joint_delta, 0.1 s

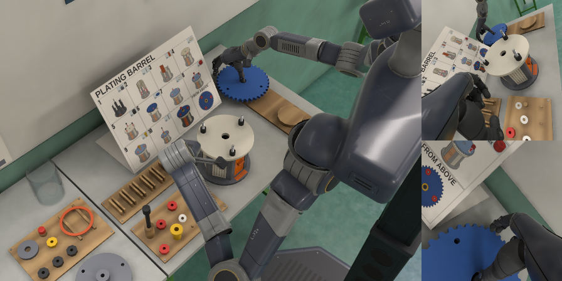R joints 38 46 -61 45 53 -39 -20, 639 -290 27, 1 0 -100, 97 25 1, 91, tips 14 -6 125, 24 100 126, 6 100 125, -10 40 66, -21 39 59. L joints 80 49 -87 108 74 -74 -38, 409 206 190, 0 0 -100, -50 87 0, 20, tips 16 -22 106, 17 -71 108, 6 -44 74, -10 -40 66, -22 -39 59. Torso joints 718. Base. Camera -102 819 1331, 37 -50 -78, -79 -61 2

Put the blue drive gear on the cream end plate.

R502499499502498500501498t501503500i500496500m500496500r500500499l501500500 L500500500500500500500499t500500500i500500500m500500500r500500500l500500500 B500500500
